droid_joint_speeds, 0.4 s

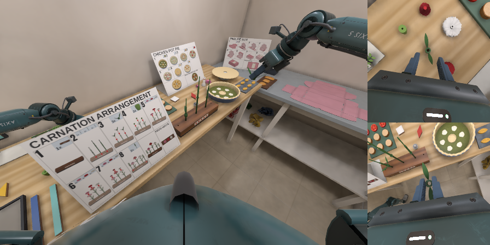R joints 112 49 -110 71 -66 63 -18, 627 -303 293, 40 30 -87, 59 -81 0, 17. L joints 86 71 -110 81 -85 37 -6, 542 467 65, 48 -11 -87, -23 -97 0, 45. Torso joints 455. Base. Head 0 46. Camera 110 0 534, 70 0 -72, 0 -100 0

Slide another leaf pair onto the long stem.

[0.00, 0.00, 0.00, 0.00, 0.00, 0.00, 0.00, 0.91, -0.14, -0.17, 0.02, -0.22, 0.12, -0.10, -0.10, 0.59, 0.000, 0.000, 0.000, 0.000, 0.00, 0.00]
